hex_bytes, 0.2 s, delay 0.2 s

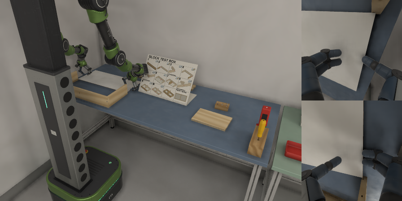R -183 892 1739, -29 94 16, 82 33 -46, 44, tips 0 -31 130, 12 30 130, -12 30 131. L -577 889 1983, 29 94 -16, -82 33 46, 43, tips 0 31 129, 12 -30 130, -12 -29 130. Base. Camera 905, 0 50 86, 100 1 0

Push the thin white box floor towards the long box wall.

7F3806804800800800C4E80080080080080080080080080080C7FC803800800800C64800800800800800800800800800800800800
